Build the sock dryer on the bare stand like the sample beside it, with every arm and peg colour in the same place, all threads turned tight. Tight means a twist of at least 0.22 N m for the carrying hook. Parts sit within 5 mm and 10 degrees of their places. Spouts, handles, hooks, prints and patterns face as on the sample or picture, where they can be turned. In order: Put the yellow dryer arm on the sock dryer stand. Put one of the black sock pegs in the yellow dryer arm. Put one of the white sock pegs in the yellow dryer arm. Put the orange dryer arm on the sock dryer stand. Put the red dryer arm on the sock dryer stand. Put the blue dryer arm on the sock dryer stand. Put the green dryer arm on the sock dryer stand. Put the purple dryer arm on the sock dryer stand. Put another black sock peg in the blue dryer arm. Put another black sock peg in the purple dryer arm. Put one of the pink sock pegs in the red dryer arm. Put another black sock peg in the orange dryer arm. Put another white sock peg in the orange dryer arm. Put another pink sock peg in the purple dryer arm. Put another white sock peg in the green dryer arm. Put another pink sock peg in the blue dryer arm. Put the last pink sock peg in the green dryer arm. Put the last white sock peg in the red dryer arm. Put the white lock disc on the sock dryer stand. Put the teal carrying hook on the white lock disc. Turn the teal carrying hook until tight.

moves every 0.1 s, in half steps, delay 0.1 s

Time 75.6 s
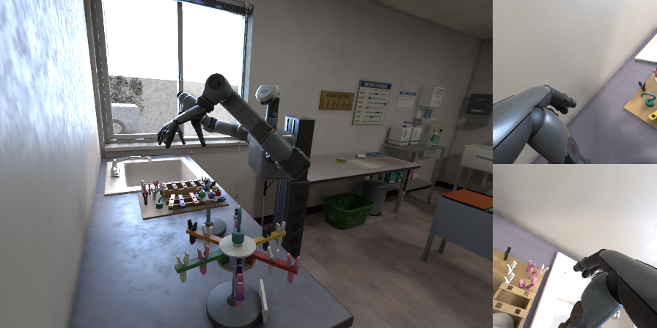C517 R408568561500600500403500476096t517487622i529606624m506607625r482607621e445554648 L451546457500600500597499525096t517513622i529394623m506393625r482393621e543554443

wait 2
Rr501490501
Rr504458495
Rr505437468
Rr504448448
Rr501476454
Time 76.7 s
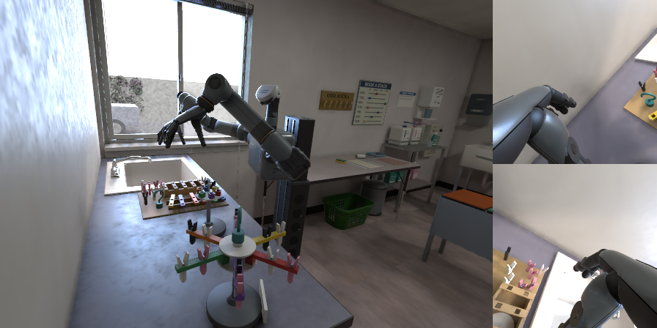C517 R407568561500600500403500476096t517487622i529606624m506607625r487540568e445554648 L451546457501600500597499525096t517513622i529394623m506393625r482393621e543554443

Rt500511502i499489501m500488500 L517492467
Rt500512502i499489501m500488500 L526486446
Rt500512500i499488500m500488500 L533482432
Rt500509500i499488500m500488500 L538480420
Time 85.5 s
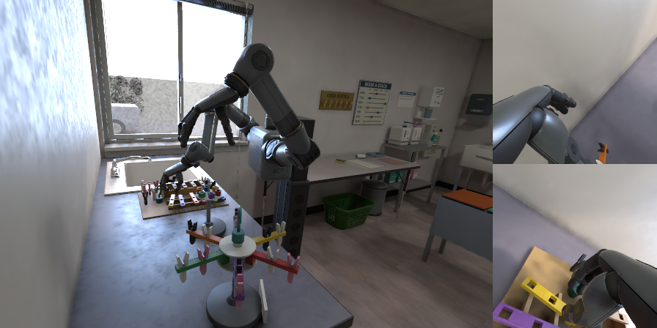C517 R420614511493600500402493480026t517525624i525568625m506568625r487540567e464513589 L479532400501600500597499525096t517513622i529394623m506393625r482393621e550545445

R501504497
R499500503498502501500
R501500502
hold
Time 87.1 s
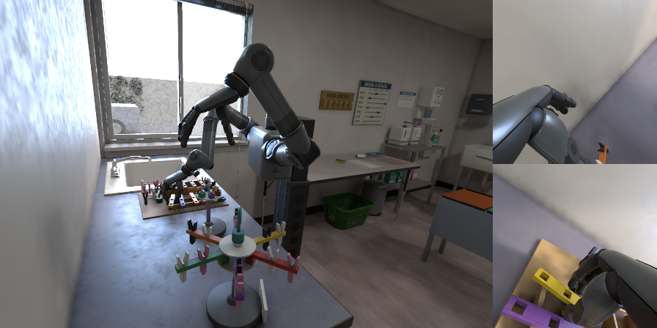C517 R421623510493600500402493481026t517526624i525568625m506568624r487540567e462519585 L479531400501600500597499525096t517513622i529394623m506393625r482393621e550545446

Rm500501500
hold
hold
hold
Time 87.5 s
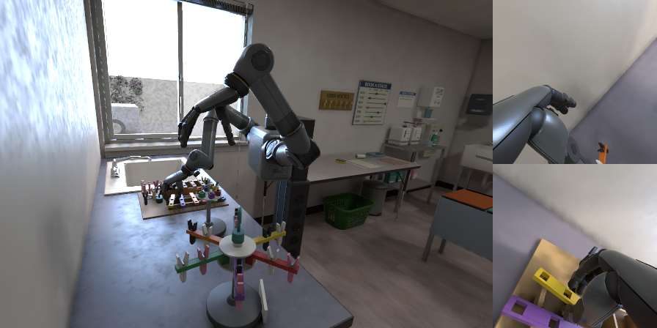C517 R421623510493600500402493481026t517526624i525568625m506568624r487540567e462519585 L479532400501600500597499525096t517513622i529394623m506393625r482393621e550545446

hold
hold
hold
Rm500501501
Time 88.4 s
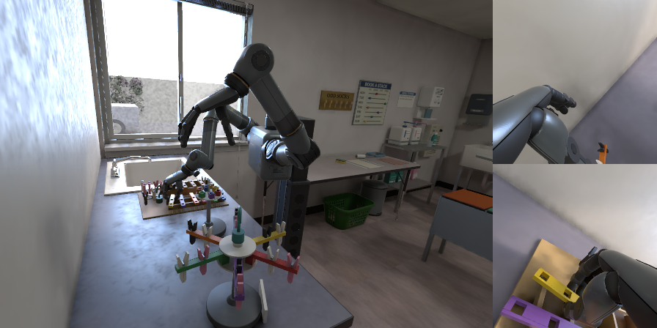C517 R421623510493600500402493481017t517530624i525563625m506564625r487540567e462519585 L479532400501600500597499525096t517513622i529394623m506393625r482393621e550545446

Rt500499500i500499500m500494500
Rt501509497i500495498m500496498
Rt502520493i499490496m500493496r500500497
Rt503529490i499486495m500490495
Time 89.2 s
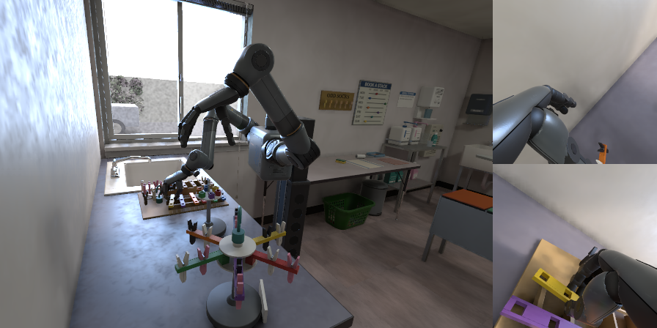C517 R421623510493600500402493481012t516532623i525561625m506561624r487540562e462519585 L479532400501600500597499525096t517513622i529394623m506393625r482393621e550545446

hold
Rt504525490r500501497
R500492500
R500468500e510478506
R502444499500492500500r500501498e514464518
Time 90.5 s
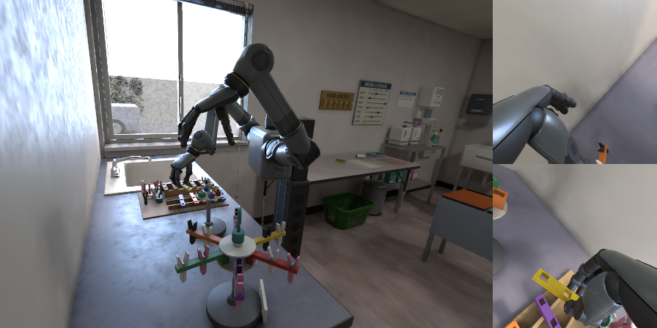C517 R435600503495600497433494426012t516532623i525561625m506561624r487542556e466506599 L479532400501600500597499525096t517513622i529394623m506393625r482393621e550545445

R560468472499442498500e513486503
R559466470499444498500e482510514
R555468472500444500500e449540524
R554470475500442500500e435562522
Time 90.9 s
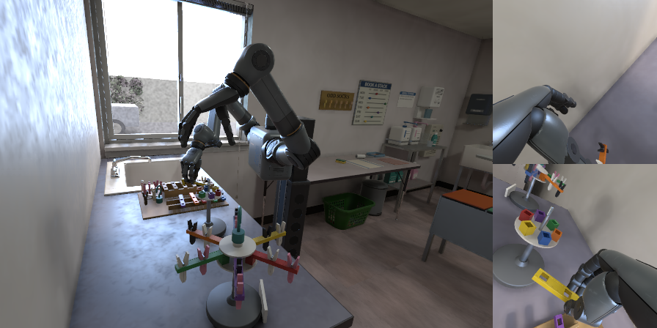C517 R449593496498600494472494404012t516532623i525561625m506561624r487542556e467504601 L479531400501600500597499525096t517513622i529394623m506393625r482393621e550545445

R556466474499440498500e436576510
R560466472501438497500e446580492
R561464471500438500500
R563464470500438500500
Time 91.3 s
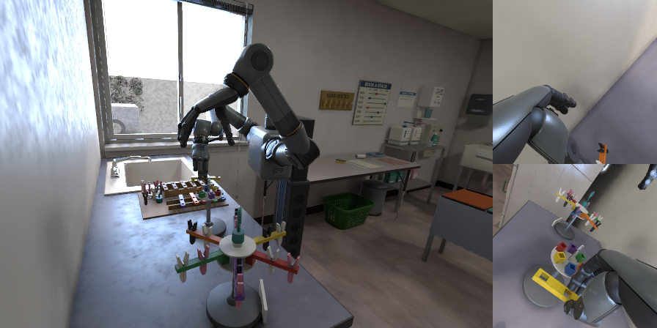C517 R462586490501600495517494402012t516532623i525561625m506561624r487542556e454519603 L479531400501600500597499525096t517513622i529394623m506393625r482393621e550545445

R563466470499438498500
R560468472499440498500
R551478476499448498500e515536436
R544494480499458498500e519526445
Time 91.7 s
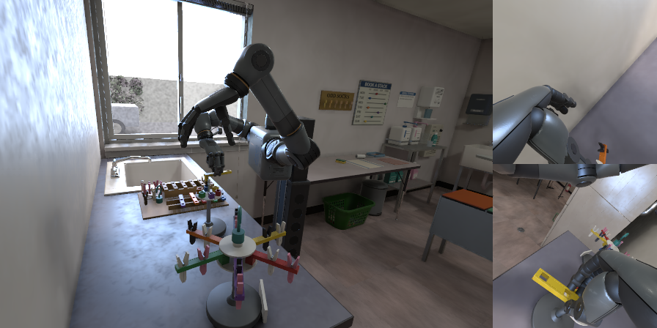C517 R475578483504600495559494419012t516532623i525561625m506561624r487542556e451533591 L479532400501600500597499525096t517513622i529394623m506393625r482393621e550545445

R529512485500468500500e515528459
R512524494500476500500e509526473
R502518499500488500500
R498508501500496500500
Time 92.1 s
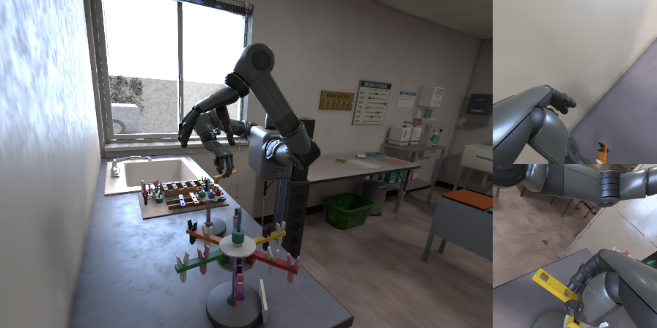C517 R482580480506600497578493438012t516532623i525561625m506561624r487542556e454539582 L479532399501600500597499525096t517513622i529394623m506393625r482393621e550545445

hold
hold
R501502502
R497508504502500499500
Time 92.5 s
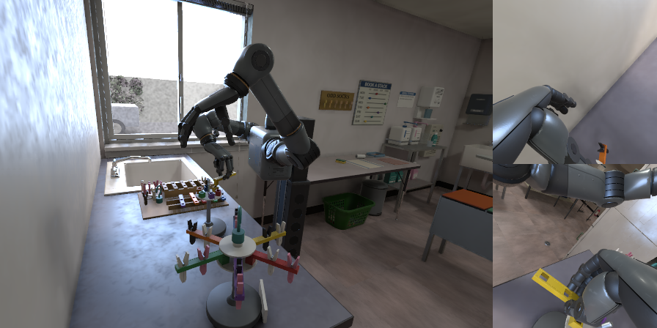C517 R482581480506600497579493439012t516532623i525561625m506561624r487542556e454540581 L479532400501600500597499525096t517513622i529394623m506393625r482393621e550545445

R497510504
R498508501
R500510500
R501514502
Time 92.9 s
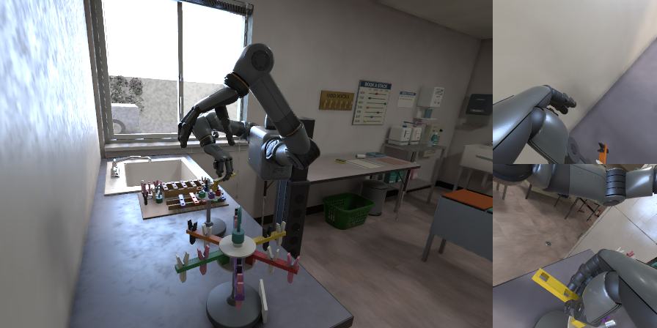C517 R481583481507600498579493439012t516532623i525561625m506561624r487542556e454541581 L479532400501600500597499525096t517513622i529394623m506393625r482393621e550545445

R501516502499500503500
R500518500
R500514500498500501500
R501510502
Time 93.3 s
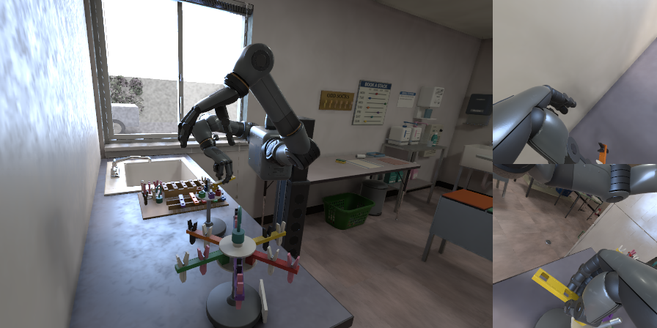C517 R481586481506600497579494439012t516532623i525561625m506561624r487542556e453542582 L479532400501600500597499525096t517513622i529394623m506393625r482393621e550545445

hold
hold
R500500500
hold
Rt503519494i499488496m500492497r500501500
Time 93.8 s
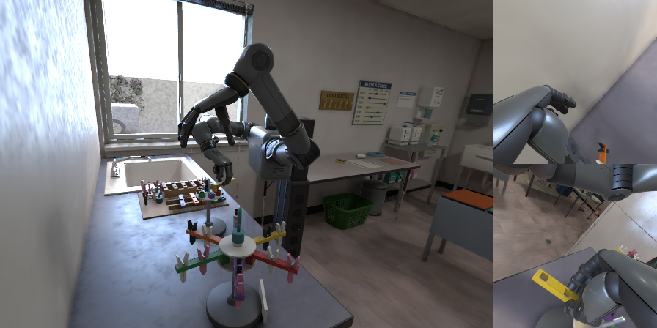C517 R481588481506600497579493439012t516532623i525561625m506561624r487542556e453543582 L479532400501600500597499525096t517513622i529394623m506393625r482393621e550545445

Rt501507498i500496499m500497499r500501500
R500502500t500499500i500501500m500501500r500499500
Rt500499500i500501500m500501500r500499500
R500498500t500499500i500502500m500502500
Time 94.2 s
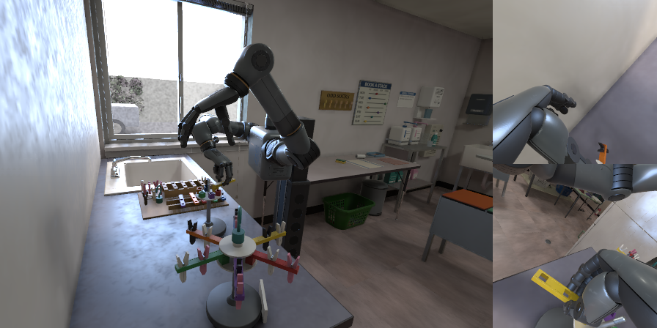C517 R481588481506600497579493439014t516531624i525562625m506562625r486543556e453543582 L479532400501600500597499525096t517513622i529394623m506393625r482393621e550545445

Rt500498500i500502500m500502500
R500492500t500495500i501506500m500505500r500500502
R501474502r500499505
R498458510498496501500t500498500i500503500r500499505e502478504
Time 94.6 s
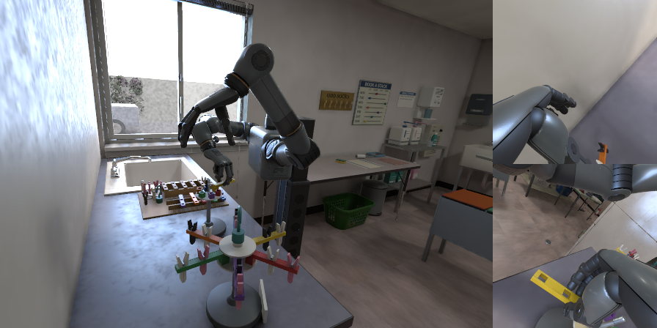C517 R481587481506600497579493439020t516528624i525565625m506565625r487542557e453543582 L479532400501600500597499525096t517513622i529394623m506393625r482393621e550545445

R488468538499490503500i500500499r500499506e489482526
R476486568501486502500r500499505e472498555
R467508593501480502500r500500504e462512571
R462526607501478502500e461520583
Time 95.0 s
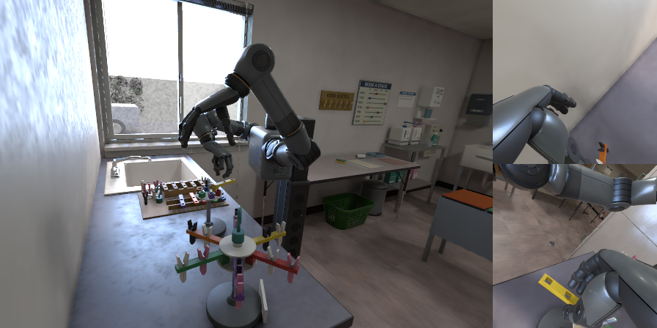C517 R479581488505600497583494444025t516526624i525567624m506568625r487540564e450540588 L479532399500600500597499525096t517513622i529394623m506393625r482393621e550545445

R460534615501478502500r500500501e464524588
R462534614501476502500r500500501e472524586
R462534614504476503500e480524589
R461534612504478503500e488522587
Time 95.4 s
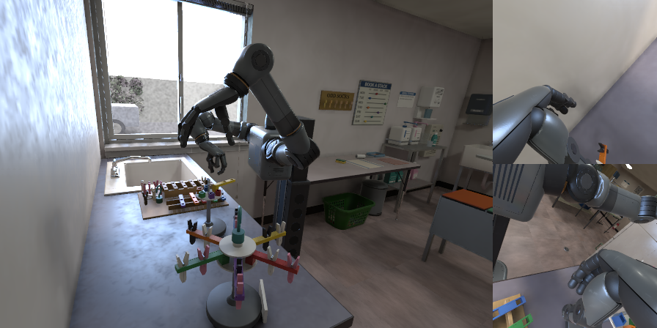C517 R470587512503600497591495459025t516526624i525567624m506568625r487540566e442545608 L479531400501600500597499525096t517513622i529394623m506393625r482393621e550545445

R459534613504478503500e494518586
R460534615504476503500e500520583
R462532609502476504500e505518580
R464532601503478501500e510516571
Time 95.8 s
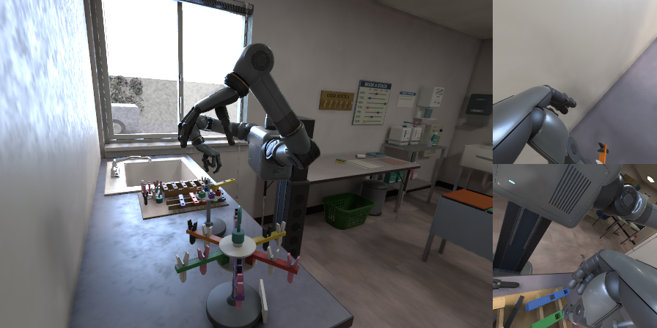C517 R462595537502600498597498475025t516526624i525567624m506568625r487540567e441549627 L479532400501600500597499525096t517513622i529394623m506393625r482393621e550545445

R470536587503482501500e511516562
R477540565503486501500e510514546
R486542539503488501500
R494540514503492501500
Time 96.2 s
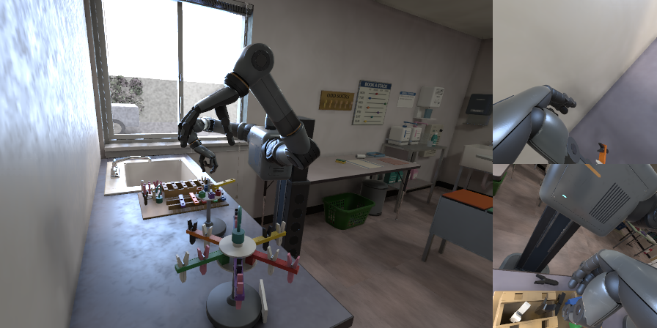C517 R455602556501600499599499489025t516526624i525567624m506568625r487540567e443553641 L479531400501600500597499525096t517513622i529394623m506393625r482393621e550545445

R499524503
hold
hold
hold
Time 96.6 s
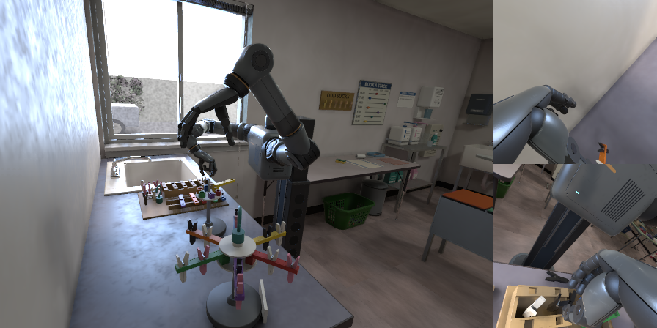C517 R454608558501600500600499492025t516526624i525567624m506568625r487540567e443555642 L479532399501600500597499525096t517513622i529394623m506393625r482393621e550545445

hold
R499494503489504497500t500501500i500499500m500498500
R498486505478506493500t501504499m500498499
R496488509470508490500t500501500m500498500
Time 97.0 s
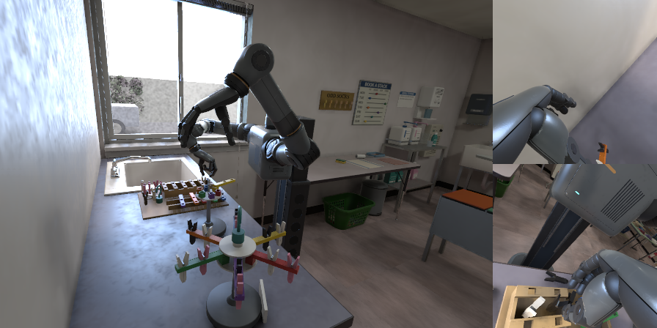C517 R454607558502600497600498491025t516526624i525567624m506568625r487540567e443556644 L479532399501600500597499525096t517513622i529394623m506393625r482393621e550545445

R493496513469508489500t501504499m500498499
R496508509477506489500t501508498i500497499m500496499r500500497e516516537
R499516503483504493500t500499500i500500501m500501500r500500501e510512524
R499512498i500500501m500502501r500500501
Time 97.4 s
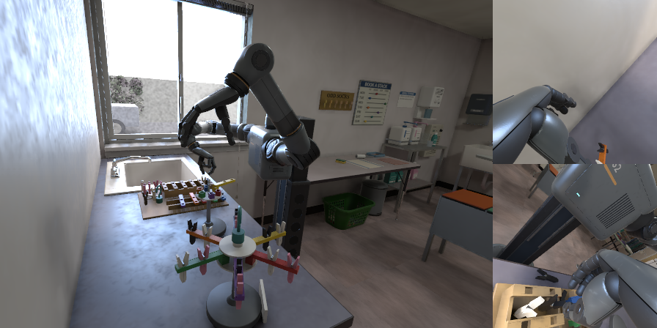C517 R454606560508597477598488487018t517531623i525566624m506565624r487540566e447559654 L479531400501600500597499525096t517513622i529394623m506393625r482393621e550545445

R500504500
hold
hold
R500512500501500497500
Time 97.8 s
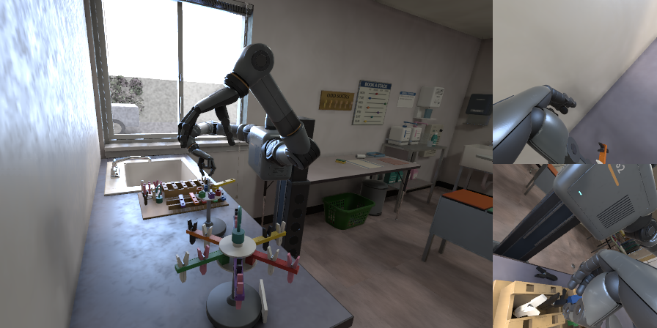C517 R454608559509596473598487487022t517528623i525566625m506566625r487540567e448560655 L479532400501600500597499525096t517513622i529394623m506393625r482393621e550545445

R502524499
R504530498
R504530498
R504528500
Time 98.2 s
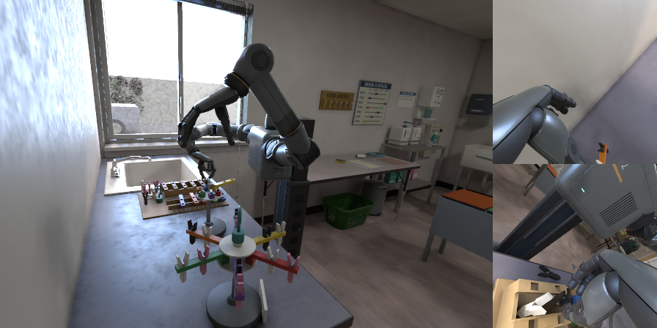C517 R454612559510596473598486487022t517528623i525566625m506566625r487540567e448562655 L479532400501600500597499525096t517513622i529394623m506393625r482393621e550545445

R504522500
hold
hold
Rt500499501
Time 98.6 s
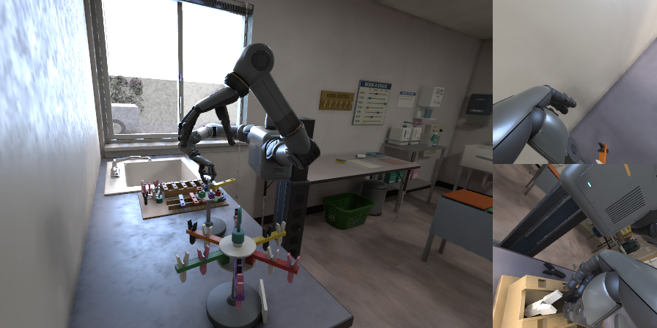C517 R455617559510596473598486487021t517529623i525566625m506566625r487540567e448564655 L479531400501600500597499525096t517513622i529394623m506393625r482393621e550545445

Rt500498501
R500502500t500500501i500496500m500497500
Rt500504500i499493499m500495500
Rm500495500
Rt500504500i499494500m500495500
Rt500504500i500496500m500495500
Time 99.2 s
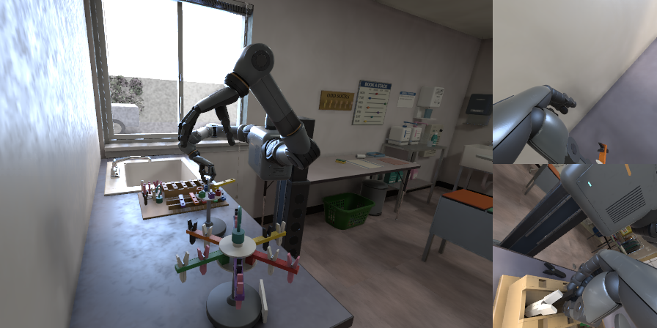C517 R455617559510596473598486487013t517532623i525560624m506562625r487540567e448564655 L479532400501600500597499525096t517513622i529394623m506393625r482393621e550545445

Rt500504500i500501500m500495500
Rt500504500m500495500
Rt500501500i500498500m500499500
Rt500505498i500495499m500498498r500500499
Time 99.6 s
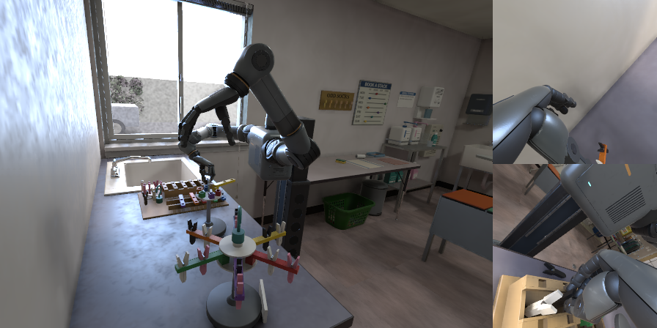C517 R455617559510596473598486487007t517535624i525559625m506557625r487540567e448564655 L479531400501600500597499525096t517513622i529394623m506393625r482393621e550545445

Rt500508497i499493498m500496497r500500497
Ri500495498
Rt501508498i500495499r500500497
R498500501r500500497
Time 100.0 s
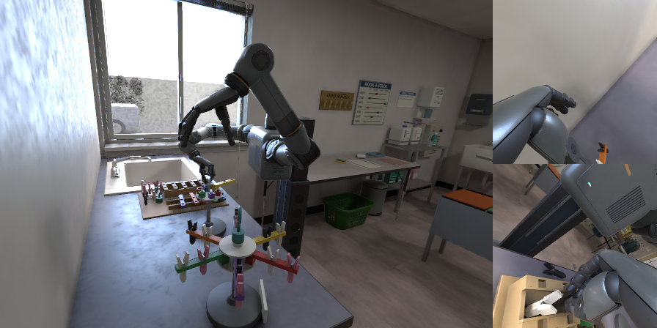C517 R455617559510596473598486487005t517536623i524557624m506557624r487540565e448564655 L479531400501600500597499525096t517513622i529394623m506393625r482393621e550545445

Rr500500497
Rt501509497i500494498r500500497
R500496500m500496499r500500497
R500474500
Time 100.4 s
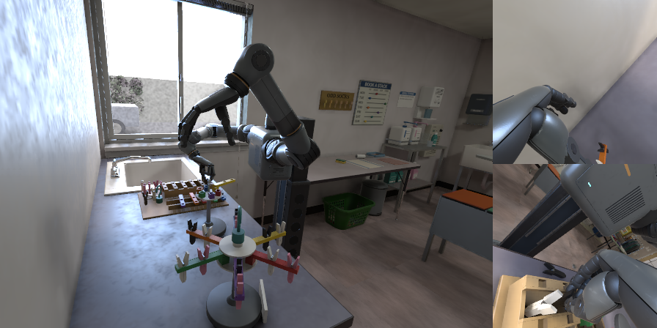C517 R455617559510596473598486487005t517536623i524557625m506557624r487540561e448564655 L479532400501600500597499525096t517513622i529394623m506393625r482393621e550545445

R502448499499500498500t501509497m500495498r500501497e499474503
R504424494500504500500t501510497e500462500
R508410480501508502500e495462491
R524422445504512503500r500501499e485466465
